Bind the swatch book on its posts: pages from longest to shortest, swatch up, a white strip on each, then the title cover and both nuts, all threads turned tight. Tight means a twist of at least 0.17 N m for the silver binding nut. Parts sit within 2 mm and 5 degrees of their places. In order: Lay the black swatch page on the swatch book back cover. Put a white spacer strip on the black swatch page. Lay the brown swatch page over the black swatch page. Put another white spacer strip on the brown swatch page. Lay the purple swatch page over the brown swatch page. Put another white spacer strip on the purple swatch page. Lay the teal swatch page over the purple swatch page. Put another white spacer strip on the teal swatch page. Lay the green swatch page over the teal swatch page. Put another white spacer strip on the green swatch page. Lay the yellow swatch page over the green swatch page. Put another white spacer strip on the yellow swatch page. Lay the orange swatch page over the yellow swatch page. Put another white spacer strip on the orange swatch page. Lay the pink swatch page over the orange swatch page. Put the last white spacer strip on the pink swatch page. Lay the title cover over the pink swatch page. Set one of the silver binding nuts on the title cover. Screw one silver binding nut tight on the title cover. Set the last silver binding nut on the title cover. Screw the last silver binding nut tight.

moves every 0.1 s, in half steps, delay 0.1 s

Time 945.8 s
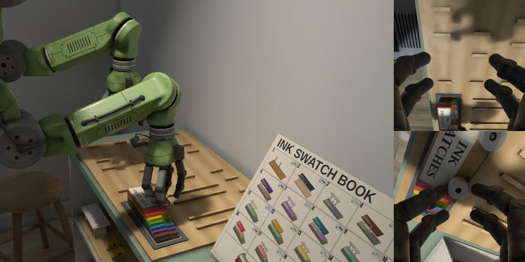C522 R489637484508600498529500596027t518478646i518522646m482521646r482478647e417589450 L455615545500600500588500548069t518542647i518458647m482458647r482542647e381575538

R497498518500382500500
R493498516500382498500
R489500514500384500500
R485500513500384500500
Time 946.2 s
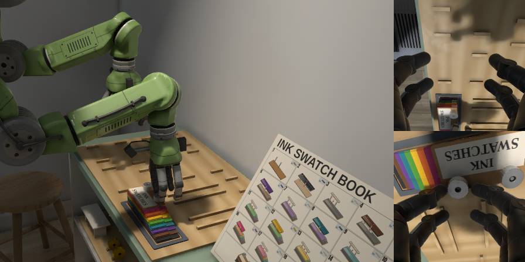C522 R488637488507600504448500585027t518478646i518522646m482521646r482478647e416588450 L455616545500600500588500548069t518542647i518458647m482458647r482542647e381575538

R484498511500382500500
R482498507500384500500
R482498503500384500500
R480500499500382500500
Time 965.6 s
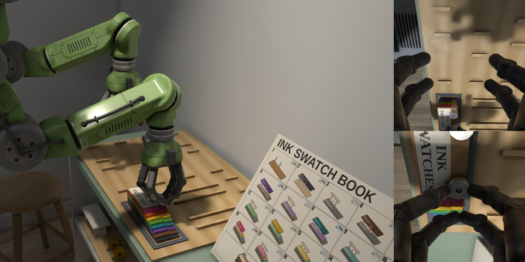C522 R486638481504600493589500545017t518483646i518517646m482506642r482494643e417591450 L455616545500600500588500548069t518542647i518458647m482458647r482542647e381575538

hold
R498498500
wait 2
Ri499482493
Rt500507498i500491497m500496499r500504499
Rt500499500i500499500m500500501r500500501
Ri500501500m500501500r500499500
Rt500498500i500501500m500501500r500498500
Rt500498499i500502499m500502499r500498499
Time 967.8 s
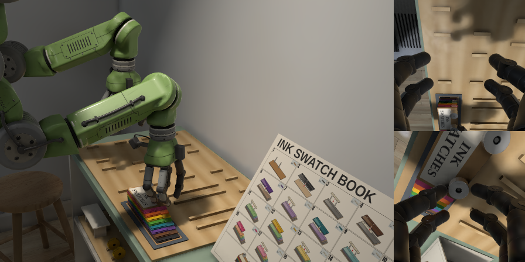C522 R488637485508600498523500597027t518479646i518522646m482521647r482479646e417590450 L455616545500600500588500548069t518542647i518458647m482458647r482542647e381575538

R497500516500388500500
R495498518500388500500
R493498516500388500500
R487500514500386500500
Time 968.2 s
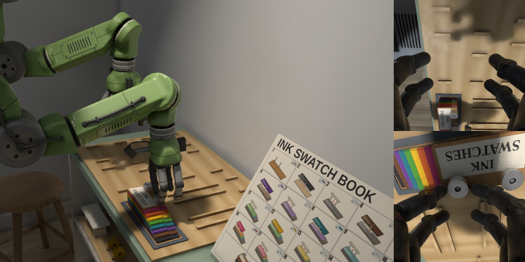C522 R488637488507600504446500584027t518479646i518522646m482522646r482479646e417589450 L455616545500600500588500548069t518542647i518458647m482458647r482542647e381575538

R484498511502386500500
R484498507502388500500
R482498503500388500500
R482500501500388500500
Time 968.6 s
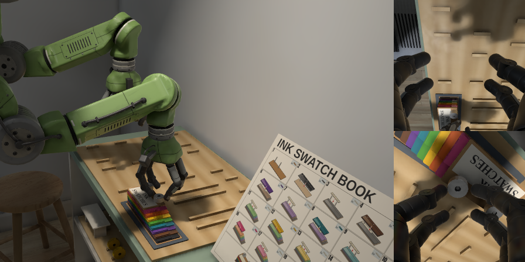C522 R485637490501600508402500519027t518478646i518522646m482522646r482479646e416587450 L455616545500600500588500548069t518542647i518458647m482458647r482542647e381575538

R480500499500388500500
R482500495500386498500
R482498491500386498500
R484498487500386500500
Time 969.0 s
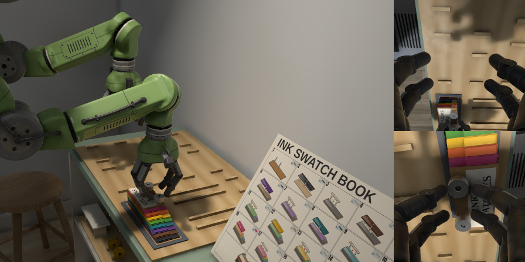C522 R481637490496600507419501442027t518478646i518522646m482522646r482479646e416584449 L455616545500600500588500548069t518542647i518458647m482458647r482542647e381575538

R487498485500388500500
R493498484500388500500
R495500484498388500500
R497500482498386500500
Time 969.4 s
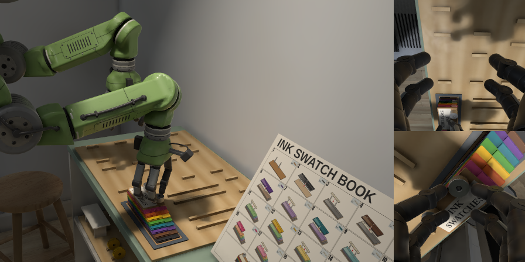C522 R479637486492600501486500401027t518478646i518522646m482522646r482479646e416581450 L455616545500600500588500548069t518542647i518458647m482458647r482542647e381575538

R501500482500386500500
R503502482500386500500
R507502484500388500500
R506502490500416500500
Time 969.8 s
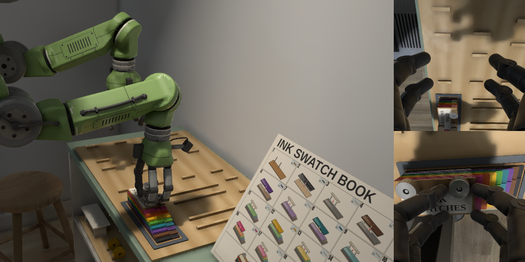C522 R480638483494600495562500422027t518478646i518522646m482522646r482479646e416578449 L455616545500600500588500548069t518542647i518458647m482458647r482542647e381575538

R504500496500458500500
R500498498
hold
Rt500499500
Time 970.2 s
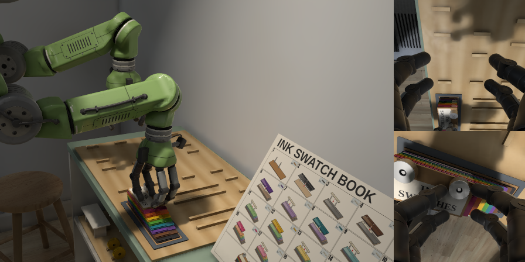C522 R481638482495600494576500435027t518478646i518522646m482522646r482479646e416577449 L455616545500600500588500548069t518542647i518458647m482458647r482542647e381575538

Rt500504500i500495500m500495500r500504500
hold
R496500498
Rt500499500i500501500m500496500r500504500
Rt500503499i500495498m500496498r500503499
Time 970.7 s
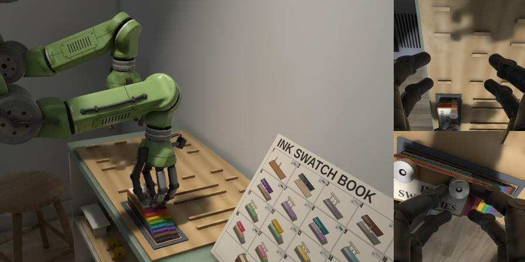C522 R481638482495600494576500435022t518481646i518519647m482517646r482482646e416577449 L455616545500600500588500548069t518542647i518458647m482458647r482542647e381575538

Rt500508497i500487495m500489495r500510496
Rt500512496i500481493m500485494r500514494
Rt500506498i500489496m500494498r500506498
R498498504500518500500t500504499i500492498m500501501r500499501
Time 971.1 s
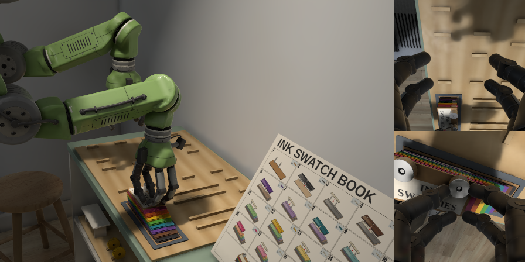C522 R481638482495600494576500434018t518483646i518517646m482506642r482493642e416577449 L455616545500600500588500548069t518542647i518458647m482458647r482542647e381575538

R494498506500544500500
R492498510500574498500
R491498514500596498500t501506498i500489497m500499500r500501500
R493498518500608500500t501508497i500488496m500497499r500503499
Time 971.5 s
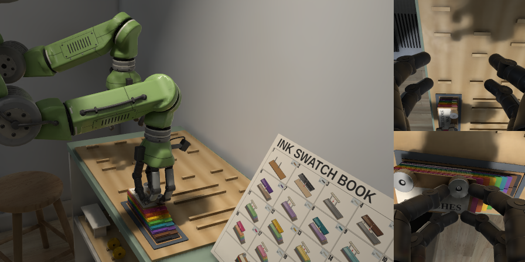C522 R480638483493600496546500411019t518482646i518517646m482509643r482490644e416579449 L455616545500600500588500548069t518542647i518458647m482458647r482542647e381575538

R497498518502614500500t500509497i500486495m500495498r500505498
R499498518502614500500t500511496i500484493m500494497r500506497
R503498516500614500500t500512495i500482492m500493496r500507496
R505498514500616500500t500513495m500493497
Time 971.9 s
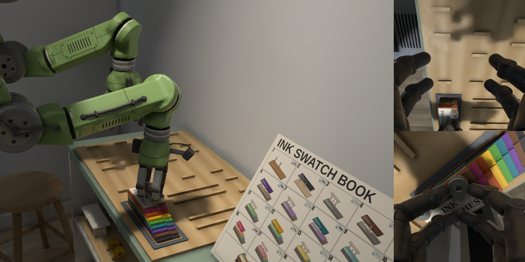C522 R479638487493600503468500405018t518482646i518516646m482506642r482493643e416583450 L455616545500600500588500548069t518542647i518458647m482458647r482542647e381575538

R510498512500614500500t500515494i500480492m500491496r500509496
R512498510500614500500m500492497
R514498507500614500500
R514498503500614498500
